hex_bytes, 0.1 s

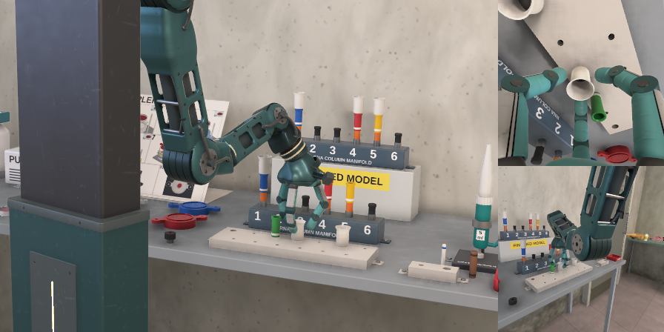R 122 494 1791, 0 100 0, -99 0 -14, 41, tips 0 -29 153, 25 14 152, -25 14 152. Base. Camera 551, 1 20 98, 100 -3 0

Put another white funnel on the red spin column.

7FF7FF813800800800BE98008297FF7E47EE7FF81A7EA7FF800800800
